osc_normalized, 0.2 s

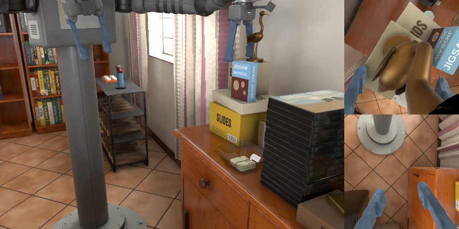R 407 -113 1040, -9 24 -97, 15 96 23, 60. L 637 303 1005, 0 0 -100, 9 -100 0, 124. Camera 1259 -556 1138, -71 63 -31, 66 75 -2

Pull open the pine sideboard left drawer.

[0.063, 0.004, -0.151, 0.336, 0.271, -0.399, 0.03, 0.000, 0.000, 0.000, 0.000, 0.000, 0.000, -1.00]
